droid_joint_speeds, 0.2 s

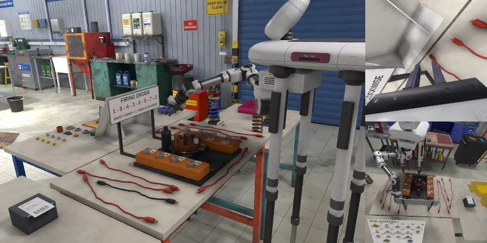R joints 48 107 -99 107 65 -48 -76, 872 71 142, 67 16 -72, -31 -82 -47, 28. Torso joints 620. Base. Camera -422 1270 662, 66 -68 -31, -72 -69 -4

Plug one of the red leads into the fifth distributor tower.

[-0.17, -0.03, -0.23, -0.07, -0.44, 0.13, -0.34, 0.74, 0.000, 0.000, 0.000, 0.00]
